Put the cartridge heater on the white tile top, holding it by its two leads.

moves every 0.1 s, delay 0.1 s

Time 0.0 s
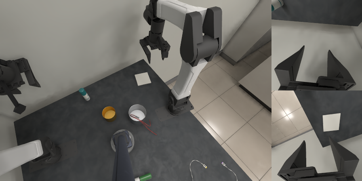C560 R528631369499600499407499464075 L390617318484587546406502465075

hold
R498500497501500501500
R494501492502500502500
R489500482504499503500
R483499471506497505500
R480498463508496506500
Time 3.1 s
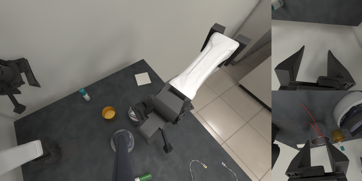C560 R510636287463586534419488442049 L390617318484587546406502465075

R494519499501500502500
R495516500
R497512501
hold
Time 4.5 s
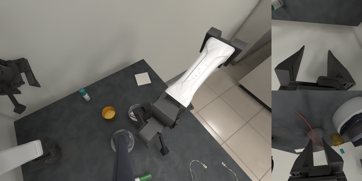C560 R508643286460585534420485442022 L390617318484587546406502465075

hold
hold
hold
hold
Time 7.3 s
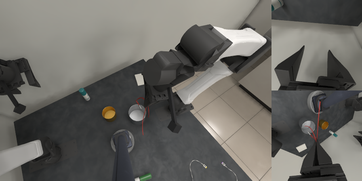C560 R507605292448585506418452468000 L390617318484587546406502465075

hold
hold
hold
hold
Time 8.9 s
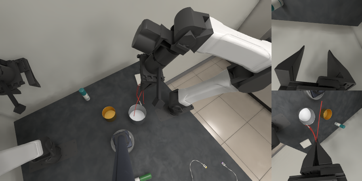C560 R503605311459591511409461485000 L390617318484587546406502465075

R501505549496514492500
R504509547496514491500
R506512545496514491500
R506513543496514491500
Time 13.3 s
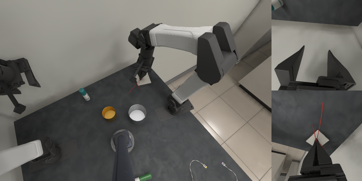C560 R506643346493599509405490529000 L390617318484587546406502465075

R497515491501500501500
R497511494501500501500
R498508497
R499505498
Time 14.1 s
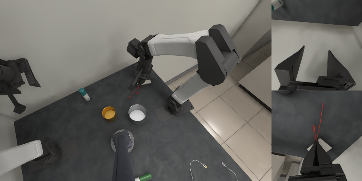C560 R505650342492599509405489529000 L390617318484587546406502465075

hold
hold
hold
hold
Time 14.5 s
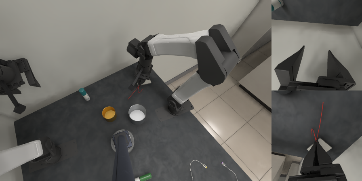C560 R505650342492599509405489529000 L390617318484587546406502465075

hold
hold
hold
hold
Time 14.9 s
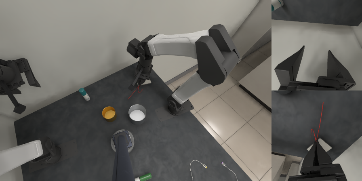C560 R505650342492599509405489529000 L390617318484587546406502465075

hold
hold
R499501501501500500521
R499500501501500500523
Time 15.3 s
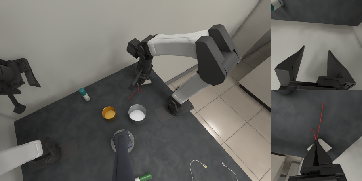C560 R505650342492599509405489529000 L390617318484587546406502465075

R500495502
R501489503501500500506
R502481504
R503474505502500501508
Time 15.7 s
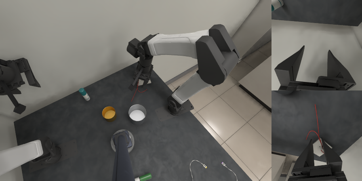C560 R505650342492599508405490530029 L390617318484587546406502465075

R507466503
R511460499502500501506
R513457497
R514460496
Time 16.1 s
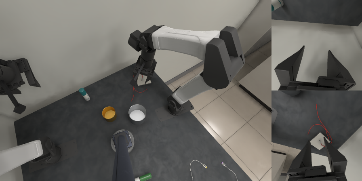C560 R508639342492599509405489530043 L390617318484587546406502465075

R512469496500500501500
R509478496
hold
R501492499501499501503
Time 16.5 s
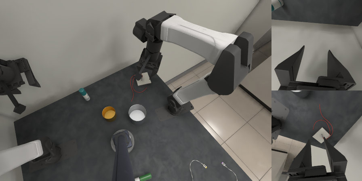C560 R512627341492599509405490530043 L390617318484587546406502465075

hold
hold
R501495499500500501500
hold
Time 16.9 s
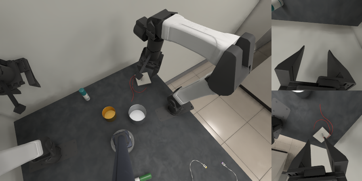C560 R512626340492599509405489529046 L390617318484587546406502465075

hold
hold
hold
hold
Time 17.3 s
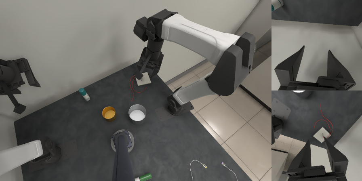C560 R512626340492599509405490530046 L390617318484587546406502465075

hold
hold
hold
hold
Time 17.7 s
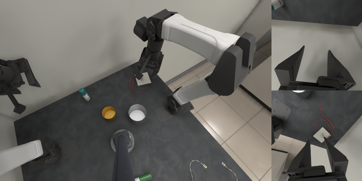C560 R512626340492599509405490530046 L390617318484587546406502465075

hold
hold
hold
hold
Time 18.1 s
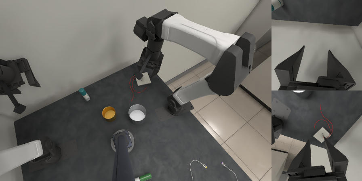C560 R512626340492599509405490530046 L390617318484587546406502465075

hold
hold
hold
hold
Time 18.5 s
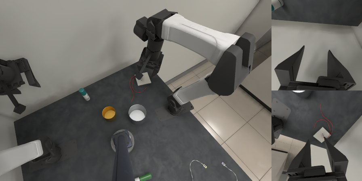C560 R512626340492599509405490530046 L390617318484587546406502465075

hold
hold
hold
hold
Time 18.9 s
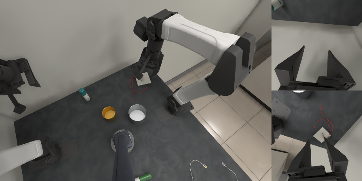C560 R512626340492599509405490530046 L390617318484587546406502465075

hold
hold
hold
hold
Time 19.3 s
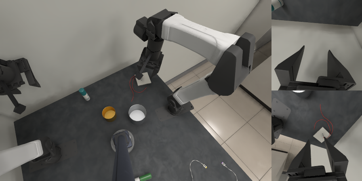C560 R512626340492599509405490530046 L390617318484587546406502465075

done
